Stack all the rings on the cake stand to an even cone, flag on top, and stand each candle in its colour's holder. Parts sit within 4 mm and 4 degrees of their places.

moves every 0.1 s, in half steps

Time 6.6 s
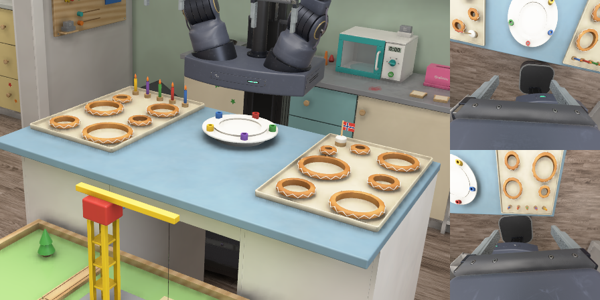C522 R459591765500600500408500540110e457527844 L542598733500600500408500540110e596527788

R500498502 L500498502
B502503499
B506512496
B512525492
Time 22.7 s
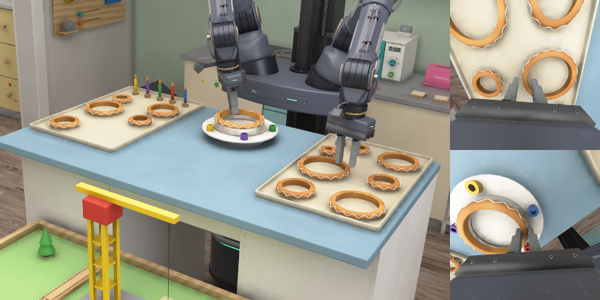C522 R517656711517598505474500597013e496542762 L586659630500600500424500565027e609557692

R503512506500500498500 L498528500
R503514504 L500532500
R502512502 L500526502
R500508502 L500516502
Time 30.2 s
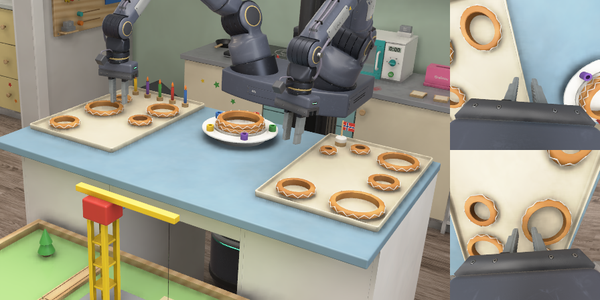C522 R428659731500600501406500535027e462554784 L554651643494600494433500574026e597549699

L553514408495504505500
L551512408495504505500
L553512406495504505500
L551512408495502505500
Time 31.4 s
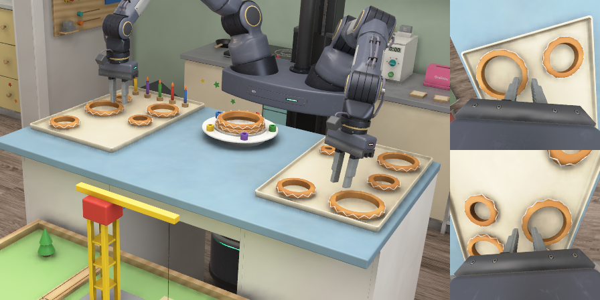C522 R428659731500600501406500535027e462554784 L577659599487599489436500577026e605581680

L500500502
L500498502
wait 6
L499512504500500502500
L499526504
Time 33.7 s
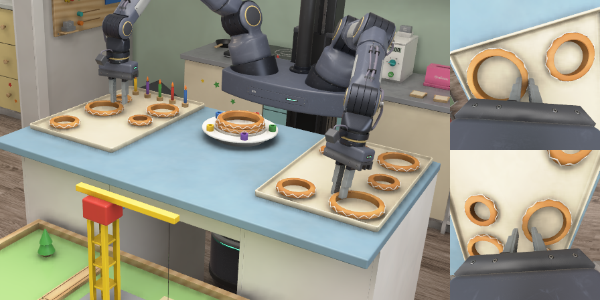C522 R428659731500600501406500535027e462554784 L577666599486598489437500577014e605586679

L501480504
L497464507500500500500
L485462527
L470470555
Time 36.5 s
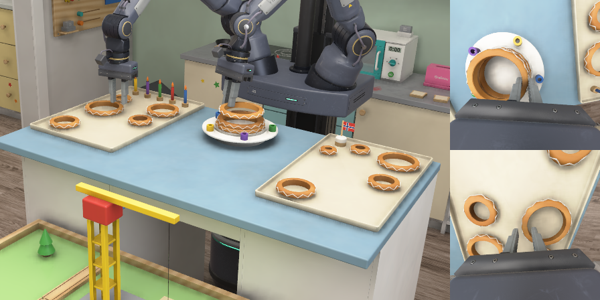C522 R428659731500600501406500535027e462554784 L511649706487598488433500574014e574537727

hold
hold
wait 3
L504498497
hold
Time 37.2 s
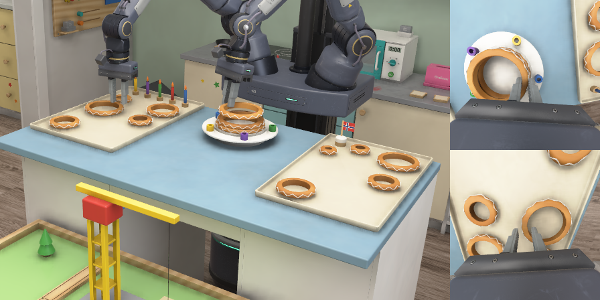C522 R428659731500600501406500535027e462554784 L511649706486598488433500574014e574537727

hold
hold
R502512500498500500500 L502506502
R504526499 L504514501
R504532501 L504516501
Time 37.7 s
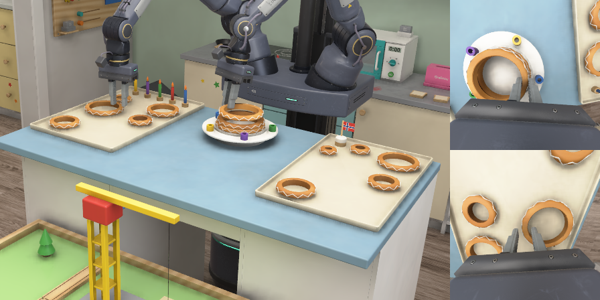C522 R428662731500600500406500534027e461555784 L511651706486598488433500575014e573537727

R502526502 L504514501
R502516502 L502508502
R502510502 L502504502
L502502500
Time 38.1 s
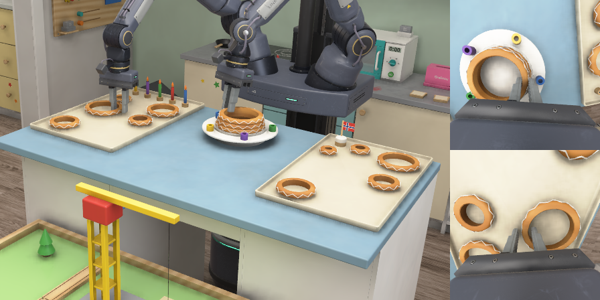C522 R429666731500600500406500534027e460557782 L511653706486598488433500574014e572538726

hold
hold
R502498500498500500483 L502500502500500500513
hold
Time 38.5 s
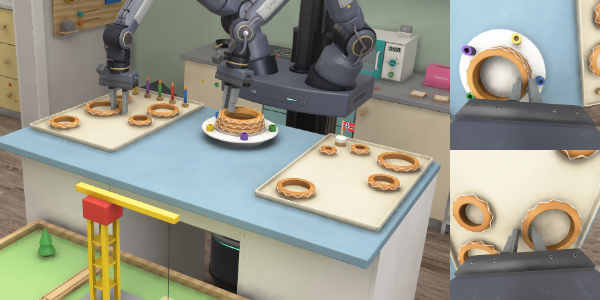C522 R429667731500600499406501535027e460557782 L511653706487598488433500574014e572538726

hold
hold
R502496500500500500496
hold
R502494500 L502494500
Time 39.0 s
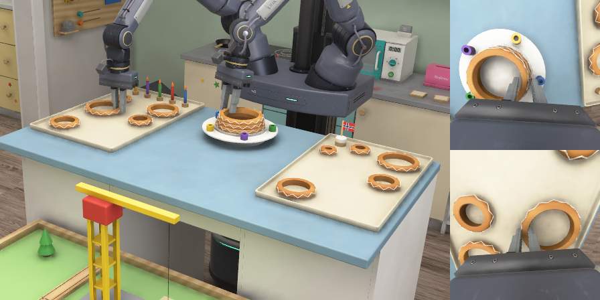C522 R428667731500600499406501535012e460557783 L511653706487598488433500574027e572538726

R502480502 L502478500
R506464499 L508462498
R531464490 L531462490
R561472480 L561474478502500498500
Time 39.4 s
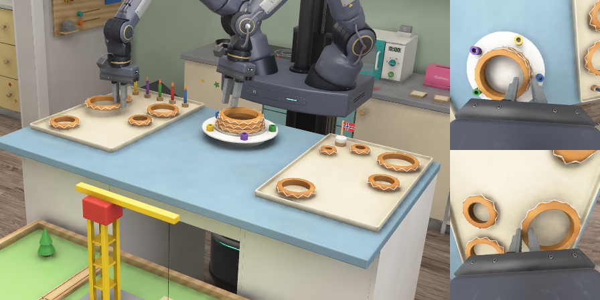C522 R431661730500600499406501535012e462554784 L514648705487598488433500574027e577536727

R586476469500498502500 L587484465502498498500
R599476464500496500500 L600490458504498497500
R606474461 L608492456503498495500
R606474461502498500500 L608494456503498495500
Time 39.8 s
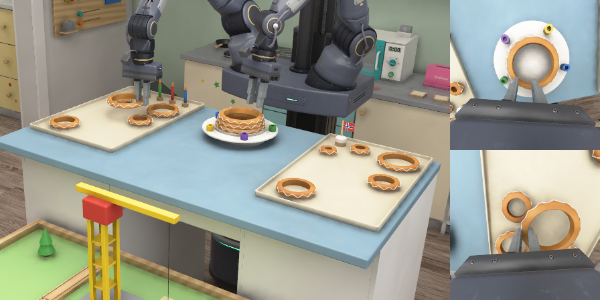C522 R450657723500600499406501533012e469548780 L533645697489599490433500574027e591532724

R607472463500498500500 L610498456503498495500
R603470464500496500500 L606502457503498495500
R603466464 L608506458505498495500
R599464464500496500500 L604512459505500495500
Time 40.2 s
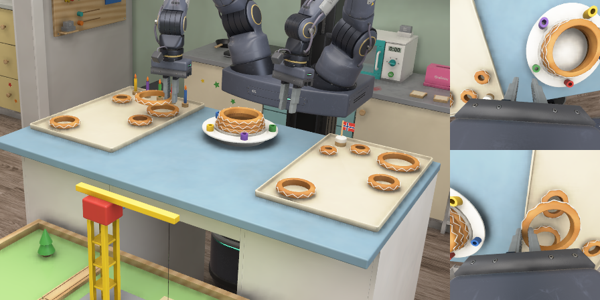C522 R472651714500600499405500531012e479543776 L556646687492599493432500573027e606531722

R599460466 L604518459503498495500
R601460466 L606520459503498493500
R603470465500498500500e534496475 L606520459503498495500
R607484463500496500500e536504464 L606520457503498495500
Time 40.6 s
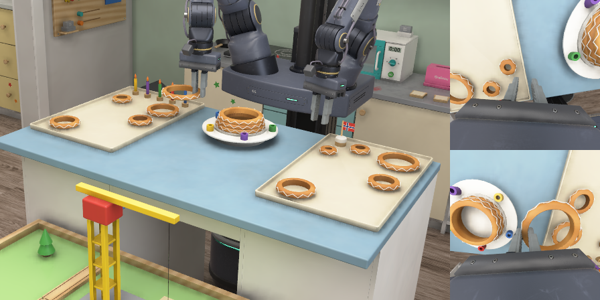C522 R493643707500600499404500530012e487540772 L578650679495600496431500572027e614532720

R605498463500496498500 L604520459503498495500
R604504461500496498500 L604518459503498495500
R605508463 L604518461503498495500
R605510463500498500500 L603518462503500495500
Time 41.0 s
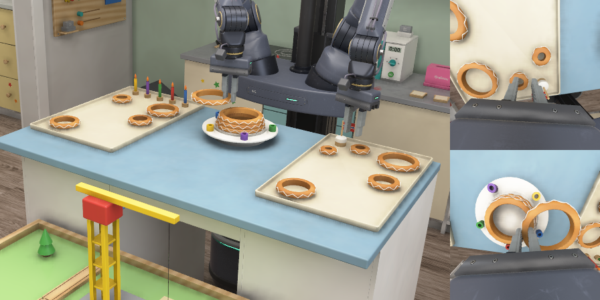C522 R515644699500600500404500527012e496542762 L600654670498600499430500571027e621535717

R592510468 L591518466501500496500
R570510474 L572514472
R549508482 L549510480
R535506489 L532510488500500498500
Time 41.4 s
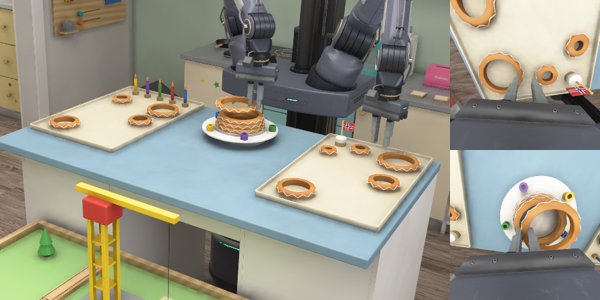C522 R531646693500600500404500527012e506546754 L616658663500600500430500571027e625538713

R517502495 L515508495
R508502498 L506504499
hold
L500498502
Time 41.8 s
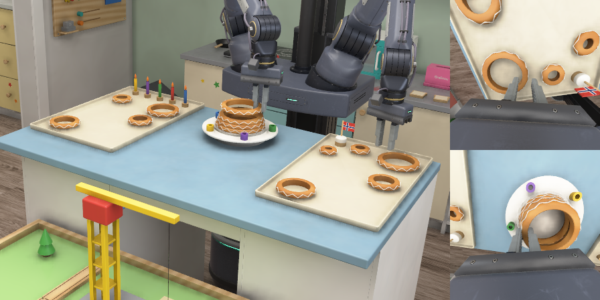C522 R534647692500600500404500527012e507547753 L618659662500600500430501571027e626540712

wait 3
R498498502
R496498503 L497496505
hold
L496498503
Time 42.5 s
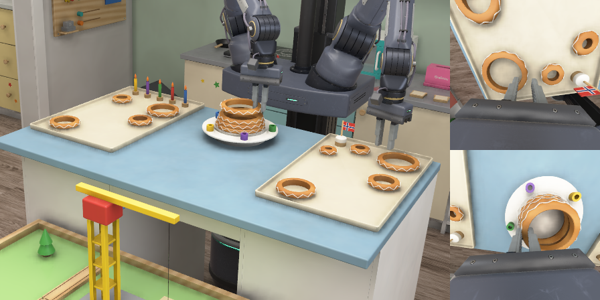C522 R533647692500600500404500527012e507547753 L618659662500600500430501571027e626539712

hold
hold
R499506504 L500512502
R499514504 L500526502
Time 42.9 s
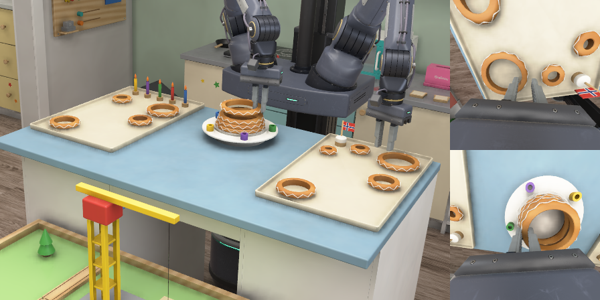C522 R533648692500600500404500527012e507547753 L617661662500600499430501571027e626540711

R499518504 L500530502
R498514502 L500524502500500502500
R498508502 L500516502
R498506502 L498512502500500500500
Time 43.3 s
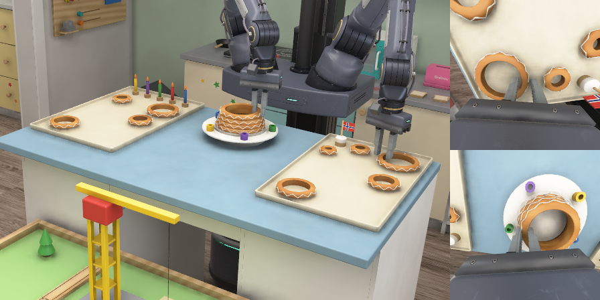C522 R533651692500600500404500527012e507548752 L618666662500600500430500571027e625543707

hold
hold
hold
R501500504500498500514 L500498502500500500483
hold
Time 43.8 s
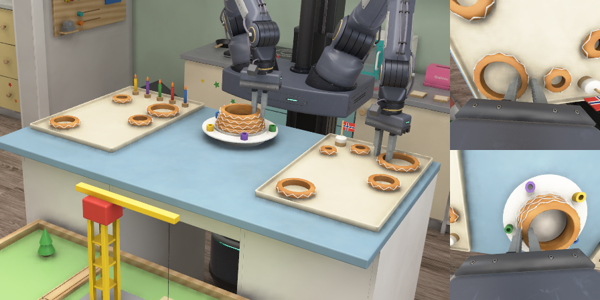C522 R533651692500600499403500526012e507548752 L618666662500600500430500571026e625543707

R501498504500500500500
L498498502
R498500502 L498498502500500500495
hold
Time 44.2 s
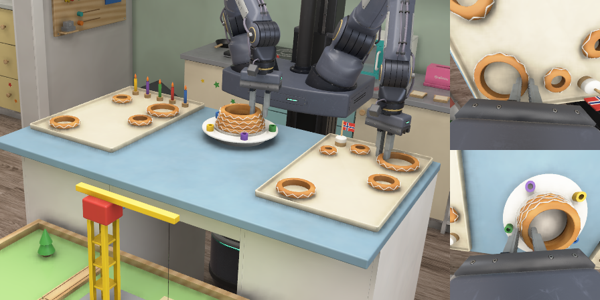C522 R533651692500600500403500526026e507548752 L617666662500600500430500571013e625543707

R498488502 L498488502
R500468502 L500470502
R488460511 L491454504
R462468524 L471446510
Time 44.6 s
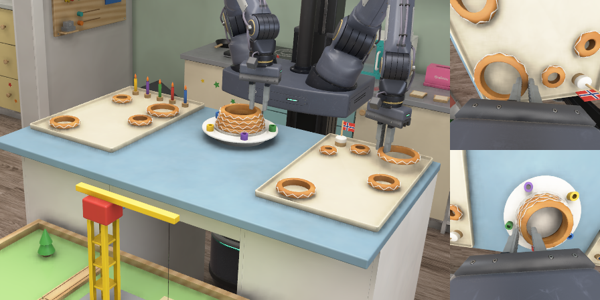C522 R532646693500600499403500526026e507546754 L616660663500600500430500571013e625541710

R434480537500498500500 L447444519500502500500
R415486547 L426450527500504500500
R406490553500498500500 L410454532500506500500
R405492555500496500500 L403458533500506500500
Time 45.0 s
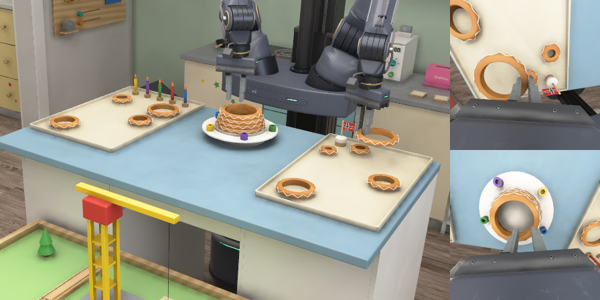C522 R514643703500600499403500525026e497541764 L600650668500600500432500573013e622535717

R407496555 L405464535500506500500
R405498555500496500500 L401466538500506500500
R409504555 L404470539500506500500
R407512555500496500500 L402470540500508500500
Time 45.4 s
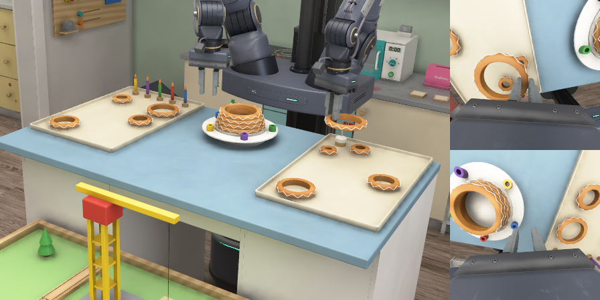C522 R494644714500600499402501522026e488538775 L580643675500600500435500576013e617532721

R408520553 L404474541500508500500
R408526553500496500500e458508533 L405476543500506502500
R408528553e459510530 L403478544500506502500
R408528553500498502500e463512530 L403480546500506500500
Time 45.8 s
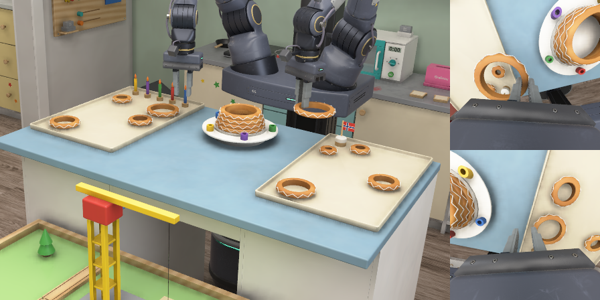C522 R475649724501600499402501520026e480538783 L559639684500600500439500579013e610531721

R410526552500496502500 L403482546500508500500
R412526552 L405486547500508502500
R419526546500498500500 L405490547500506502500
R430526540 L405494547500506500500
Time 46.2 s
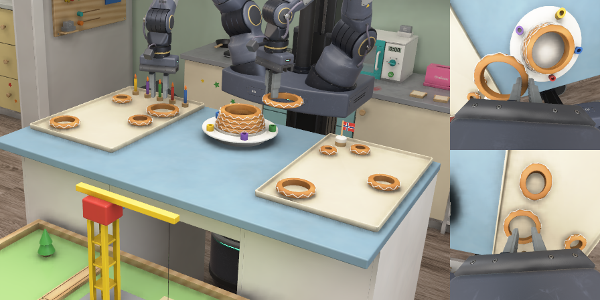C522 R457655735501600499402501518026e473541789 L539636694500600500443500582013e599532721

R447522531 L405498547500506500500
R467518521 L408506549500506500500
R484514511 L415514545
R495508505 L430522536500502502500
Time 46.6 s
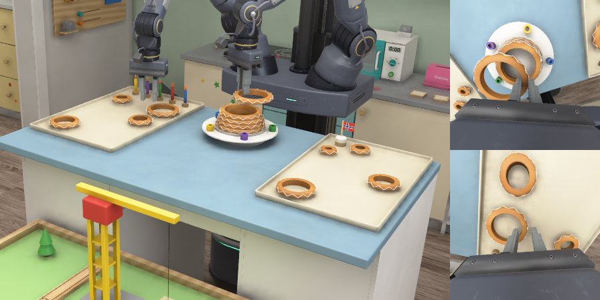C522 R450659738500600499402501518026e469544790 L520638703501600500446500584013e584536721

R500502502 L450526526500502502500
L472526516
L489520508
R502498500 L500512502
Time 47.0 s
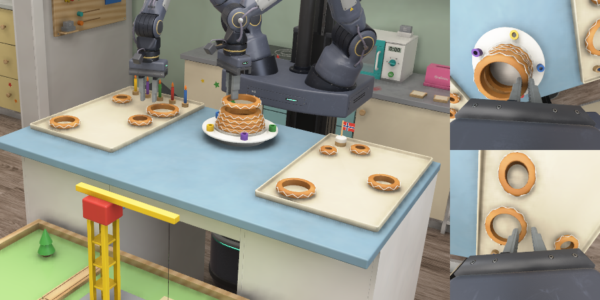C522 R450659738500600499402500518026e469544790 L514643706500600500447500585013e577539721

hold
hold
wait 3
R504498501
R506498499 L504500499
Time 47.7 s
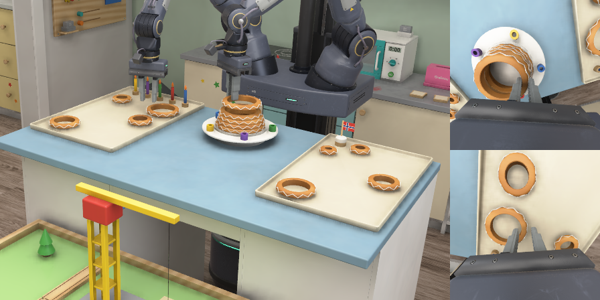C522 R450659738500600499402500518026e469544790 L514644706500600500447500585013e576539721

R504498499
hold
hold
hold
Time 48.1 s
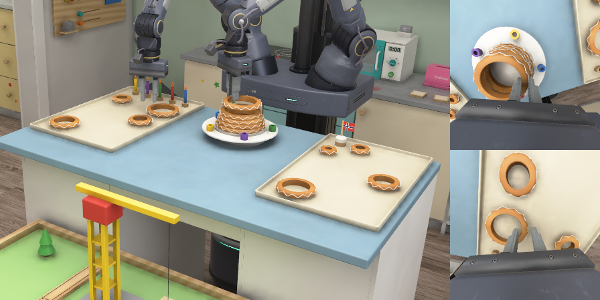C522 R450659738500600499402500518026e469544790 L515644705500600500447500585013e577539720

R502512500 L502506502
R504526499 L502514502
R504530501 L502516502
R502526502500500502500 L502512500
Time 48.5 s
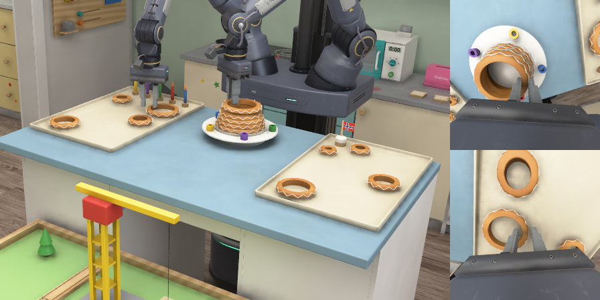C522 R451664738500600500402500518026e468546787 L515647706500600500447500585013e575540720

R502518502 L502508500
R502510500 L502506500
hold
L502500502
R502498502500500500483 L502500502500500502513
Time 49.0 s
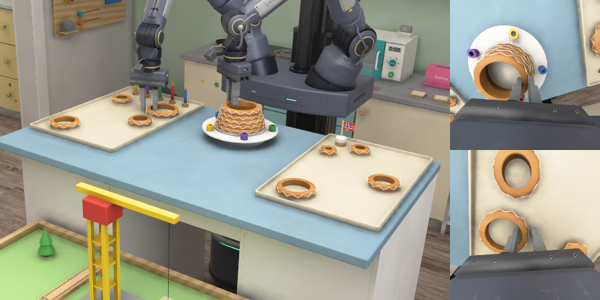C522 R451667738500600500402500518026e467547786 L515648705500600500447500585013e575541720

hold
L502498502500500500500
hold
hold
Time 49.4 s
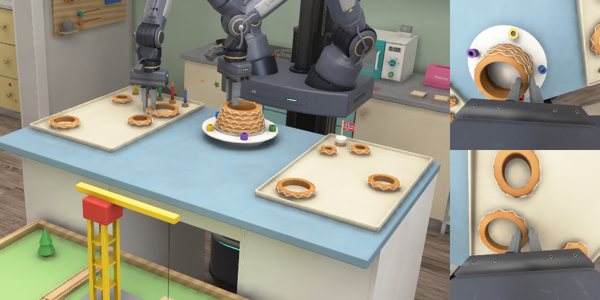C522 R451667738500600500402500518014e467547786 L515648706500600500447500585024e575541720

L502500500
R502496500 L502496500
R502480500500500500494 L502480500
R504462499 L504462497
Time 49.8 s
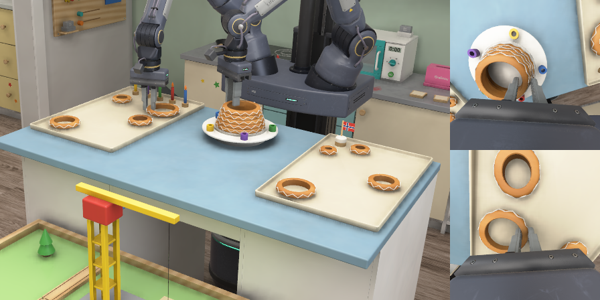C522 R451665738500600500402500518014e468547786 L515646705500600500447500585026e575540720

R515448493500500500504 L513462475
R531444482 L525474448500502500500
R551442468 L533484420500504500500
R567444458 L538490405500506500500
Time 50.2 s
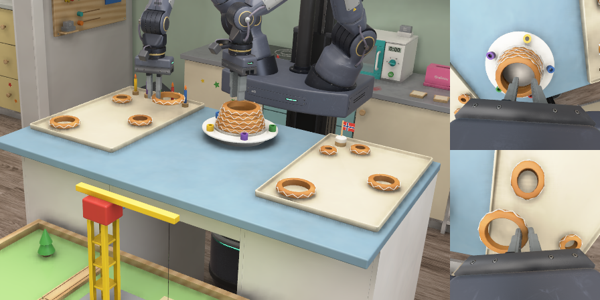C522 R456654734500600500402500518014e473541789 L518640695500600500448500585026e581539717

R574450453 L542496400500508500500
R580452450 L543500398500508500500
R578454450 L544506400498508500500
R578454450 L542512400498508500500
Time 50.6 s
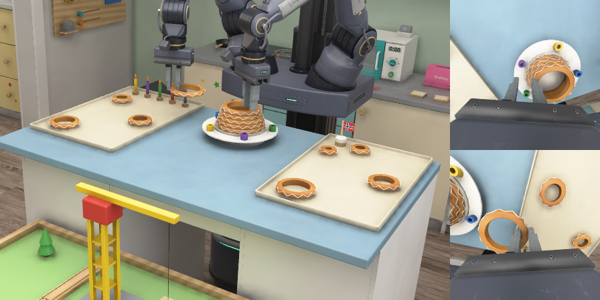C522 R472644724500600500402500518014e480538786 L527641674500600500453500588026e586543709

R578458450 L540518402498508500500
R579460448 L540526402500508500500
R581468447 L540530402500508500500
R583476445 L538528405498508500500
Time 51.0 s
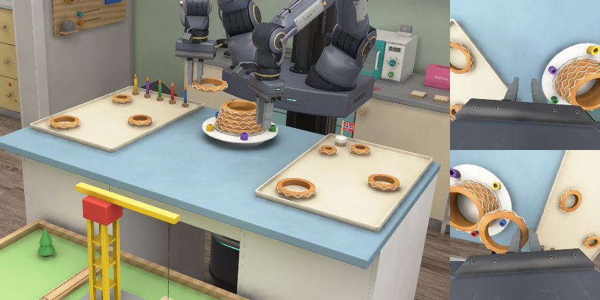C522 R489636713500600500402500518014e486537780 L535646653500600501458500591026e588552700

R581488443 L538526405498508500500
R579500444 L538526405498508500500
R568514452 L538528405500508500500
R554522463 L537526409498506500500
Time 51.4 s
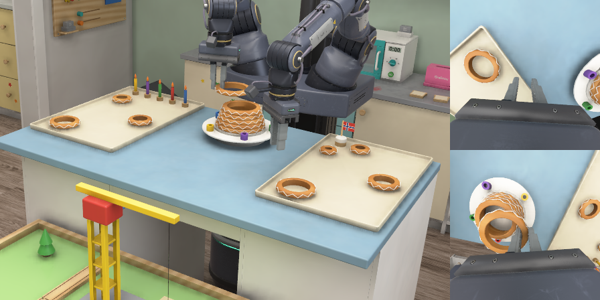C522 R505636701500600500402499518014e492540769 L543652633500600500464500593026e588564690

R534522477 L533526418498504500500
R518520488 L526524436498504500500
R507514496 L518520456
L511516475
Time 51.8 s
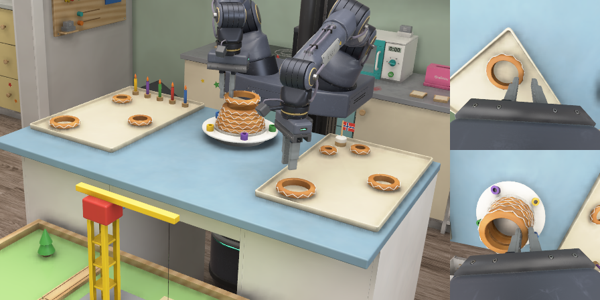C522 R510641697500600500402500518014e495542764 L549657618499600500467500594026e587578684

R500500502 L506510489
L502506498
hold
hold
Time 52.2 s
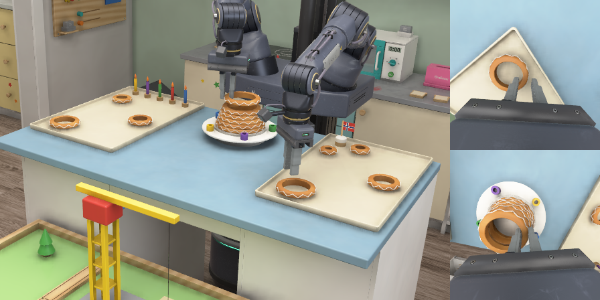C522 R510641697500600500402500518014e495542763 L550659616500600500467500594026e587580683

hold
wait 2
R499498504 L498496502
R497500505 L496496503
hold
